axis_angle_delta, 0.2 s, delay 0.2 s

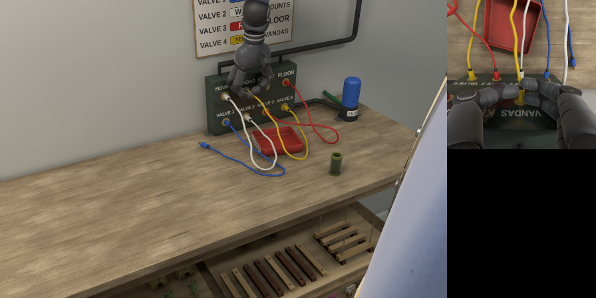R 815 -579 132, 11 -5 -99, 44 90 0, 4, tips 0 -16 158, 15 7 161, -15 14 161. Camera 99 365 650, 57 -64 -52, -76 -65 -3

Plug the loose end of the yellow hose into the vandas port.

position: 0.3 -0.1 0.1; rotation: 0.13 0.56 -0.82 0.8; gripper: 0.0; thumb: 0.0 1.2 -0.6; index: 0.0 -1.1 -0.7; middle: 0.0 -1.0 -0.6
